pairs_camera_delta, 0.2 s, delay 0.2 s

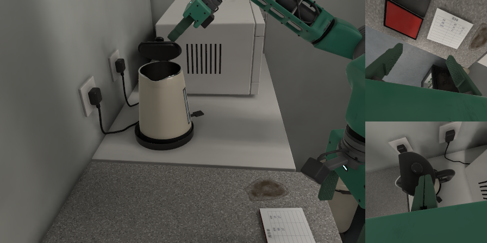R -37 -218 811, -67 59 46, 10 -54 84, 0. L 254 156 476, 5 85 53, -4 -53 85, 104. Base. Camera 521, -5 -85 -53

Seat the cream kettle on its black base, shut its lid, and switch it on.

R: position x=-3 y=+60 z=-17 rotation rx=-0.1 ry=-0.1 rz=+0.0 grip=+1 | L: position x=+0 y=+0 z=+0 rotation rx=+0.1 ry=+0.0 rz=+0.0 | base forward=+0 left=+0 turn_left=+0.0
